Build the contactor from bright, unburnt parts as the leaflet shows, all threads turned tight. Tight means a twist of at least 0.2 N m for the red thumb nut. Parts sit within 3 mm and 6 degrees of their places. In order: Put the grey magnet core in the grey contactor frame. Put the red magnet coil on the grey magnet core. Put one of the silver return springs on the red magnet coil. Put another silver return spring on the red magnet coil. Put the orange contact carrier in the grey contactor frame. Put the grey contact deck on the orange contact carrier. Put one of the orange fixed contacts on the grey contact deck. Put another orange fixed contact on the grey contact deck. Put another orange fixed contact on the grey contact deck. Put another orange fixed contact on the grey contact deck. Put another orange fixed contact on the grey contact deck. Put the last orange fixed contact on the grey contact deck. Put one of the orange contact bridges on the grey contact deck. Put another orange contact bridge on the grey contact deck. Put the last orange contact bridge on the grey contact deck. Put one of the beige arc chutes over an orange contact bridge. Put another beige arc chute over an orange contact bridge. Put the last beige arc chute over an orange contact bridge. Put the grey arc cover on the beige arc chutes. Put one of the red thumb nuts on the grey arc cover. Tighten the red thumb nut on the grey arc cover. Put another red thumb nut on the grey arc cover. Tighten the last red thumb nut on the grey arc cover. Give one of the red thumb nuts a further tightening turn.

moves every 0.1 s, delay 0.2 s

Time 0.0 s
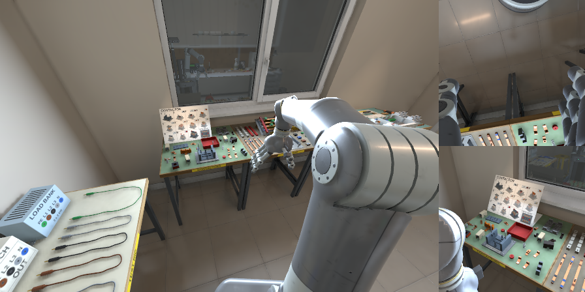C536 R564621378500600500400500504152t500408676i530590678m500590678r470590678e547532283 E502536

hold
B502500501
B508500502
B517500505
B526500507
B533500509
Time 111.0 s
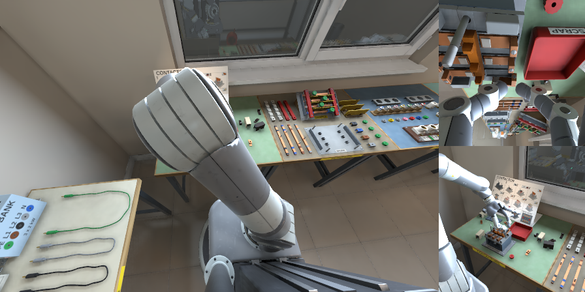C556 R504646374556582514486492599016t500479676i530619662m500518678r470623658e486538283 E497556

Rt500501500m500499500
R500500500t500501500
Ri500502498m500499500
R500501500m500499500
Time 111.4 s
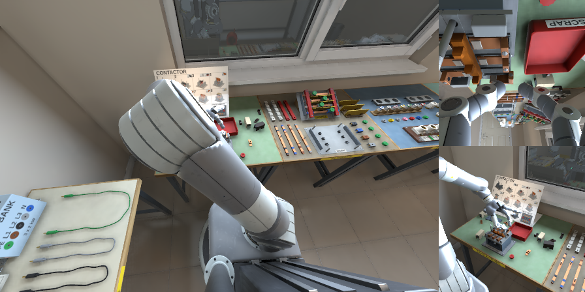C556 R504645374560579513490491599017t500479675i530623659m500519678r470625657e484540283 E497556

R500504500
R501506500499499499500
R501507501499498499500
R500508501
R501508500500499500500
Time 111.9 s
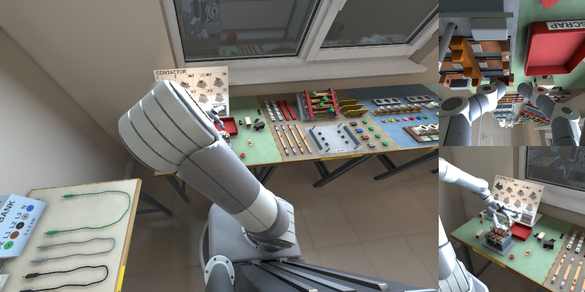C556 R504647374560579513489492599016t500479675i530623659m500518678r470625657e483541284 E497556

R502508501500499500500t500504501i500502498m500495500
R502504500500499500500
Rm500495500
Rt500505500i500502498m500495500
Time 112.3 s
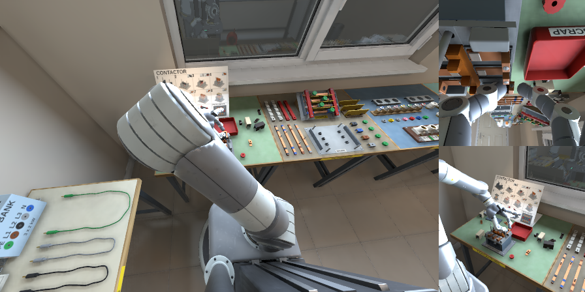C556 R504650375560579514488492599012t500481676i530623659m500516678r470625657e482541285 E497556

Rt500505500m500499500
Rt500506500
Rt500505500
Rt500501499m500497499
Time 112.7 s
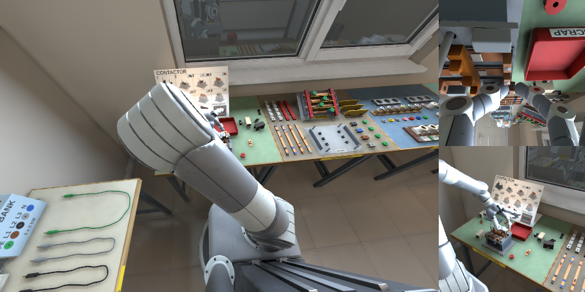C556 R504650375560579514487492599006t500485676i530622660m500514679r470625657e482541285 E497556

Rt500505497i500502498m500490496r500498502
Rt500508496i500498502m500484493r500493506
Rt500512495i500494505m500481492
Ri500492507r500492506
Ri500491507r500492506
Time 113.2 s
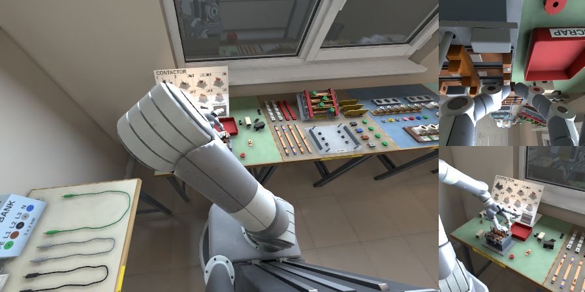C556 R504650375560579514487492599003t500486675i530619662m500512678r470620661e482541285 E497556

Ri500493505r500492506
Ri500495503r500492505
R502500501i500497502r500492505
R502497501i500496502r500492505
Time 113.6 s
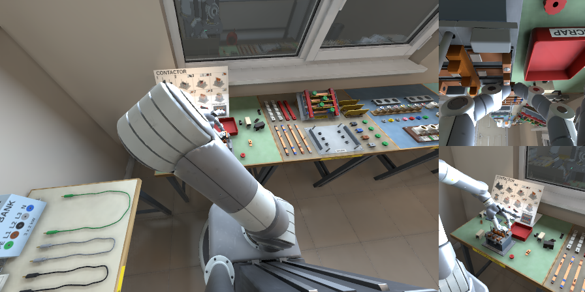C556 R504650375560579514487492599003t500486675i530609669m500512678r470611668e482541285 E497556

R502492501i500495503r500492505
R502485500500500501500r500492505
R503480499500500503500i500495502r500494503
R504480500499499506500
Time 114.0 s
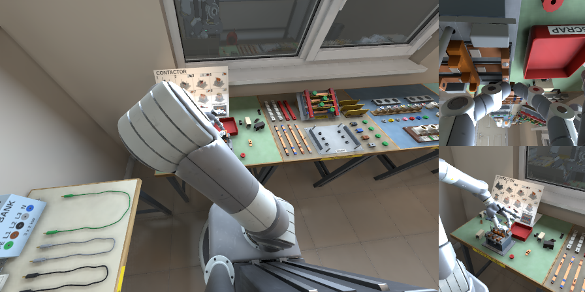C556 R505647375559579514487492599003t500486675i530605672m500512678r470601674e484540284 E497556

R505484500499499508500i500496502
R506486499499499510500i500495502r500498501
R508488499499498512500i500494503r500498501
R511490499498498513500
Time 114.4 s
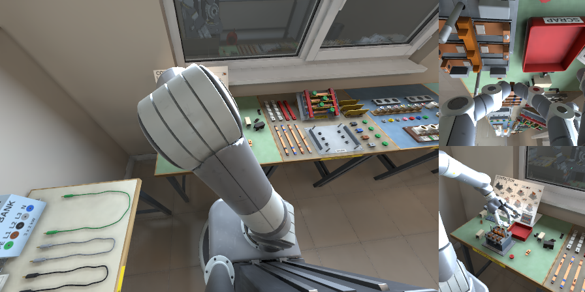C556 R506640374549586514487492599002t500486675i530599674m500512678r470597675e496532281 E497556

R513493498498499513500
R513497498498499513500
R514500498499499513500
R514502499499499513500
